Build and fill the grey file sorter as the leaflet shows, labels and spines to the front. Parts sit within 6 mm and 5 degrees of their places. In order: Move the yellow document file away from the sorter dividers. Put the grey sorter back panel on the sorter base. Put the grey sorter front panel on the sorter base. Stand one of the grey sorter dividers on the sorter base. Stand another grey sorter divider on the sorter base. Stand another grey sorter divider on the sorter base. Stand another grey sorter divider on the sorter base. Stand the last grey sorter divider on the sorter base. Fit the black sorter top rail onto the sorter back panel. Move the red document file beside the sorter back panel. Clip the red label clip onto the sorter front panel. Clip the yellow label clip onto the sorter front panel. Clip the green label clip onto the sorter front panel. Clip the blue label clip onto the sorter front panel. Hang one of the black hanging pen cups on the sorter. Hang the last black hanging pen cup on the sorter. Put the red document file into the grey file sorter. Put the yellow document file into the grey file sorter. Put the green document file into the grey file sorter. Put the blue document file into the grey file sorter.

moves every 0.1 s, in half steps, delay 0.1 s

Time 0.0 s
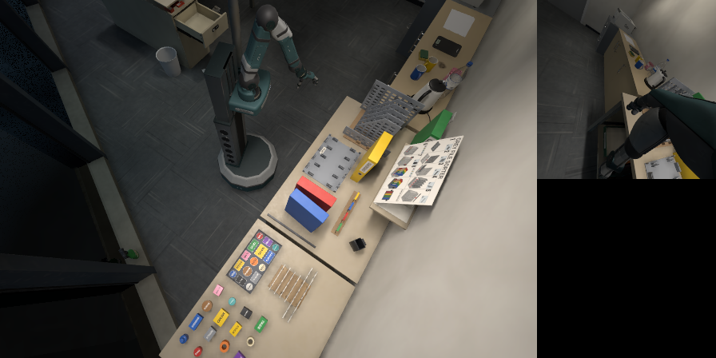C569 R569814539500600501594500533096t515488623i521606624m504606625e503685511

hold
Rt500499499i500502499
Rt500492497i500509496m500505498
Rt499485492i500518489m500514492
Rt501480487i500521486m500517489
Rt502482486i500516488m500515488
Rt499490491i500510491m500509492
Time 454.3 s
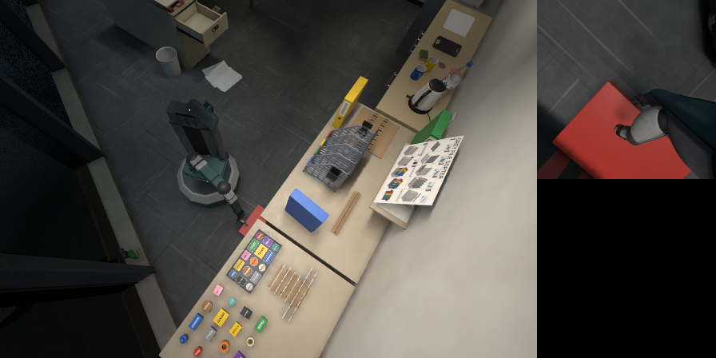C569 R469999354566556450451582529069t522544623i523624615m503631619e433901392

R521470486507500507500
R521472486507500507500
R521476486505500505500m500488506
R519482487504500503500
R516488491500500500500
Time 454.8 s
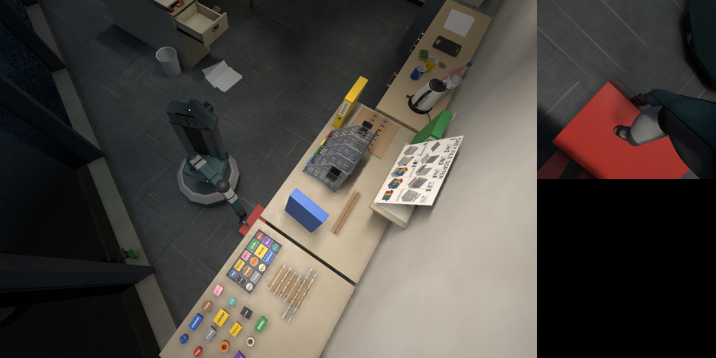C569 R471999352560567456443574536071t522542623i523624615m503631619e433896393

hold
hold
hold
R514488490500500500500
R521480486505500505500
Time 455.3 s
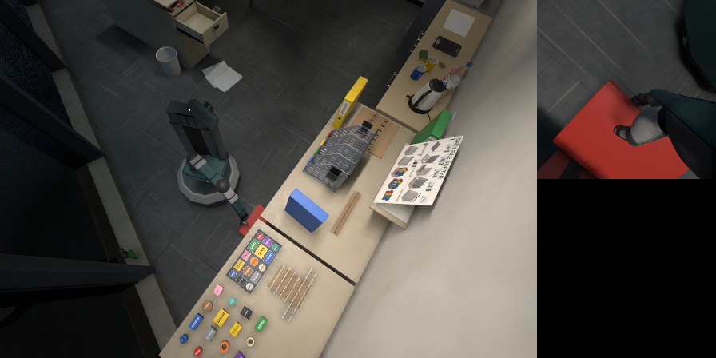C569 R471999351558569458442572537071t522542623i523625615m504632619e433895393

R528472481510500510500
R531468477514500513500
R535466474514500515500
R535470474514500515500
R538472472514500515500
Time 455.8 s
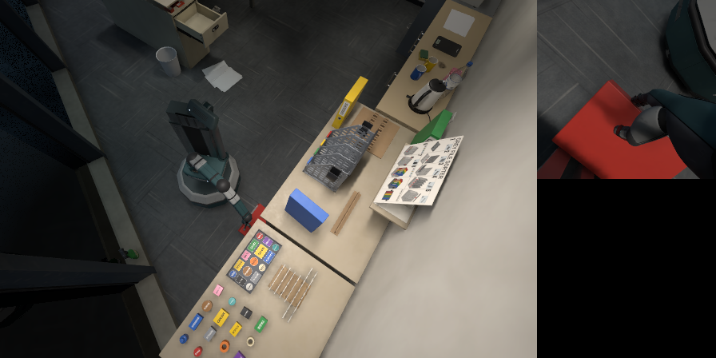C569 R476999348547582469432557547071t522542623i523625614m504632619e433896393

R538476472516500515500
R538478470514498515500
R536482472512498512500
R531486475507500507500
R522492482503500505500
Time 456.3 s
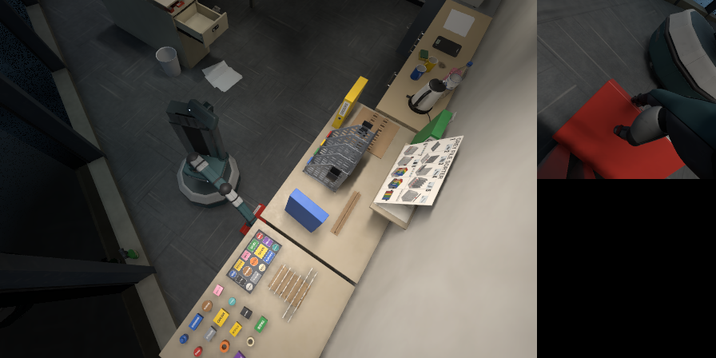C569 R483999343534592482424538553071t522542623i523624615m504631619e435912392

R514498488
R508502491
R505502493
Rm499489505
hold
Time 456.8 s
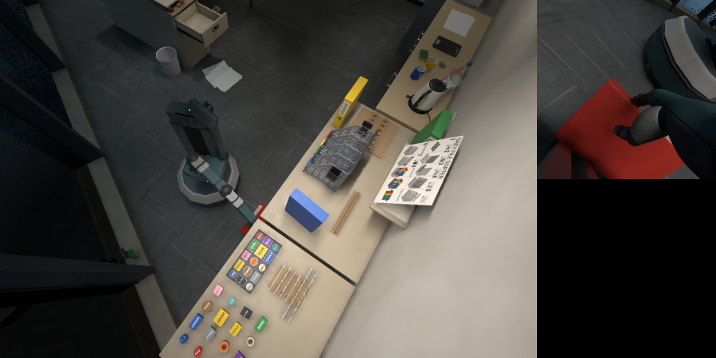C569 R485999341531594485423534554070t522542623i523624615m504631620e435921392

R505502493
R508498491495500495500
R512494490493500493500
R514490490493500493500m500489505
R514490490491500492500i501498501
R512492490491500492500
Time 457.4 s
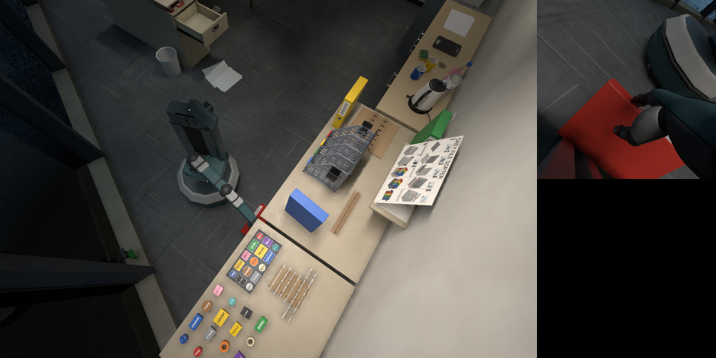C569 R487999341533593484423536553070t522542623i522624615m503631620e435918392

R514490488491500492500
R514492488493500493500i501500500m500490505
R514494488492500490500
R514494488492500490500i501502499
R516492489492498490500
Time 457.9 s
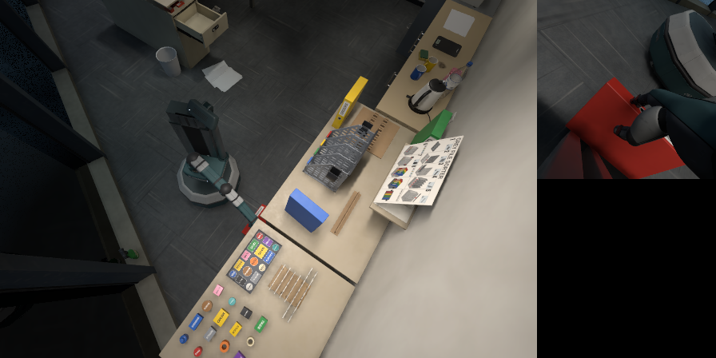C569 R489999339536591480425541552069t522542623i523622616m503630620e436914392

R516494491492498490500i500501500
R516494491492500490500i499497502m501488506
R514494490492500490500i499497502
R514494490490500490500
R514494490490500488500i500498501
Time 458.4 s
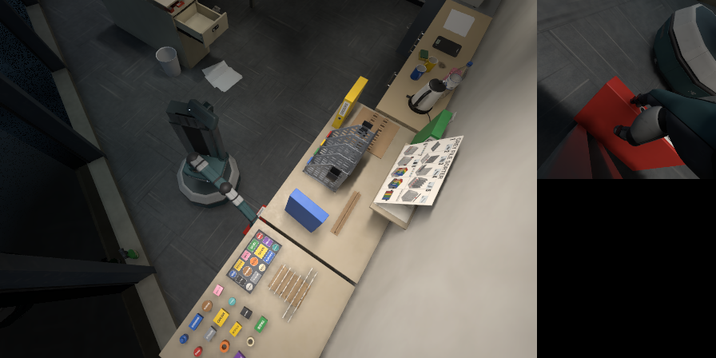C569 R492999337541588477427547549069t522542623i523621617m503631620e436910393

R514498490490500490500
R512500492
R509504494493500493500
hold
hold
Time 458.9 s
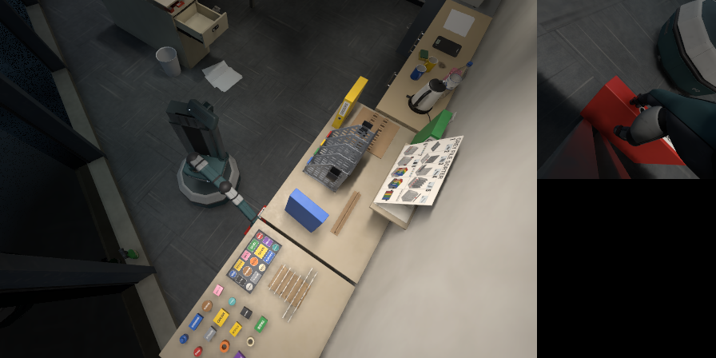C569 R494999336544586473429552547067t522542623i522619618m503630620e436906393

hold
R507506495493500493500
R509504494492500490500
R514500492490500488500
R514500492488500486500
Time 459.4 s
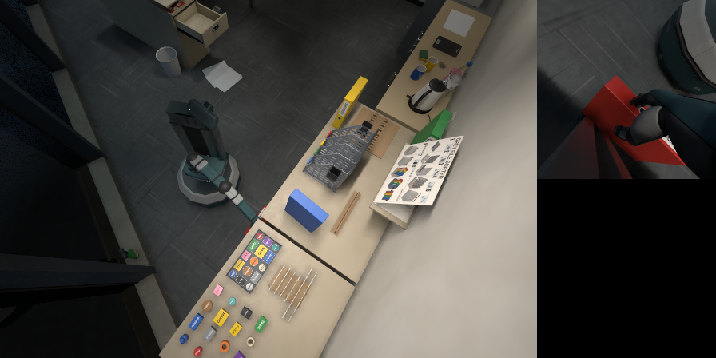C569 R495999336546584472430554546067t522542623i522619618m503629621e436905393

R514498490486500485500
R514498490486500485500
R516500491486498485500
R516500491486498485500
R514502492486500485500
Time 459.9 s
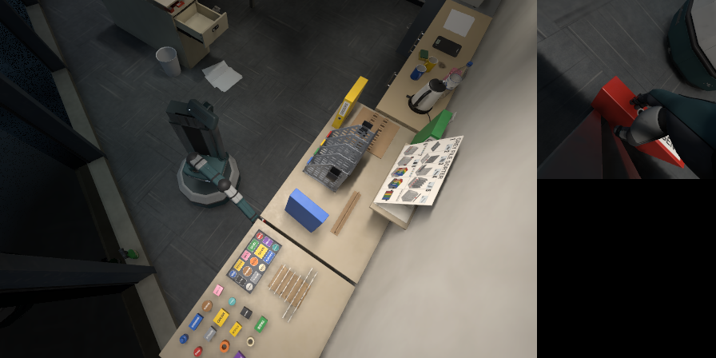C569 R498999334553578466434563541064t522542623i522619618m503622624e435899394

R514502492487500483500
R513500494486500485500
R511498494486500485500
R511498494488500486500
R511498494490498488500t500501500
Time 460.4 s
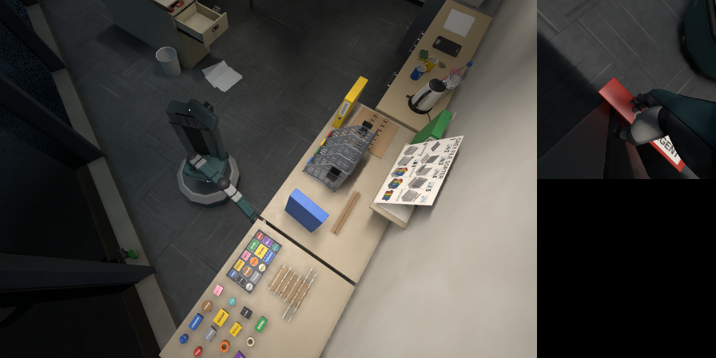C569 R501999332560569459441573535060t522542623i522619618m504614627e434894395

R511498494490498490500
R512496492490500490500
R514496492490500488500
R511496494492500490500
R509498496493500493500
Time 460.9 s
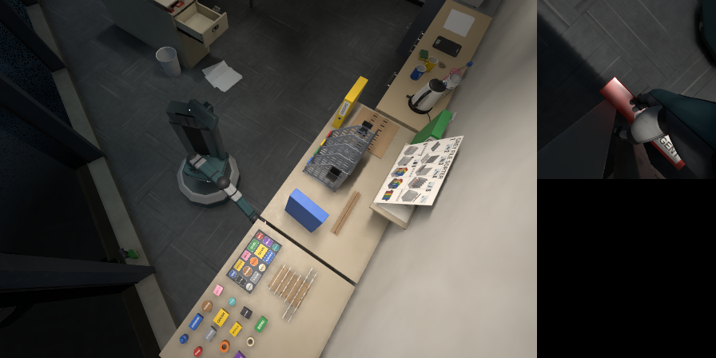C569 R505999329567557453449582527060t522543623i522619618m504617626e434892396

R507500495493500493500
R505500497
hold
hold
hold
R495496503
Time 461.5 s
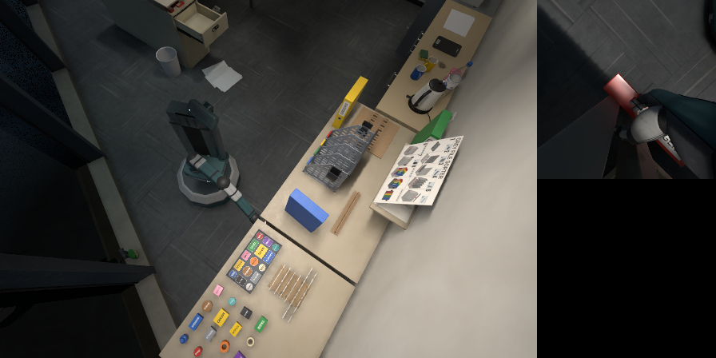C569 R506998329569554452452584525060t522543623i522619618m504617626e434891396

R491490506
R484482511
R477478516
R465478524
R453482532500502500500
